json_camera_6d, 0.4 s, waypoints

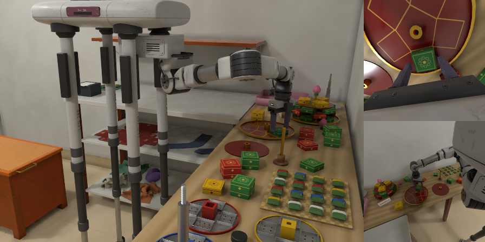R 414 26 1372, 0 95 30, 86 -15 48, 67. Base. Camera 479, 1 -95 -30
{"arm": {"position": [0.414, 0.026, 1.372], "rotation": [-0.505, -0.258, 0.824, 0.863, -0.151, 0.482], "gripper": 0.067}, "base": [0.000, 0.000, 0.000]}

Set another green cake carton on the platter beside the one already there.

{"arm": {"position": [0.426, 0.035, 1.223], "rotation": [-0.532, -0.250, 0.809, 0.846, -0.155, 0.509], "gripper": 0.067}, "base": [0.000, 0.000, 0.000]}
